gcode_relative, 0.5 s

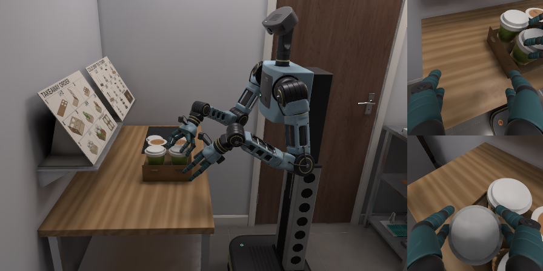R 520 100 142, 50 50 -71, 71 -70 0, 69, tips 18 -43 131, 19 43 131, -19 53 130, -19 -53 130. L 449 293 150, 67 -24 -71, -34 -94 0, 112, tips 19 66 131, 19 -66 131, -19 -66 131, -19 66 131. Base. Camera 488 1390 717, -6 -93 -37, -100 6 2

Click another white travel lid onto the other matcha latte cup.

T1 G91 G1 X0.5 Y0.6 Z-6.1 A0.0 B0.0 C0.0 S69.4
T2 G91 G1 X-0.4 Y-0.2 Z0.3
